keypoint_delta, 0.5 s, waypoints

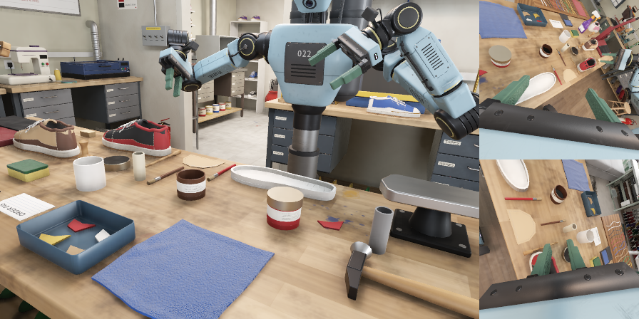R -208 134 1028, 2 71 -70, -45 -62 -65, 30. L 212 50 819, -81 59 0, -28 -39 87, 110. Camera 359, 1 33 94, 100 -3 0

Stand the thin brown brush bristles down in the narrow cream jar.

R538550412430510521501512509 L500500500501500500501500501
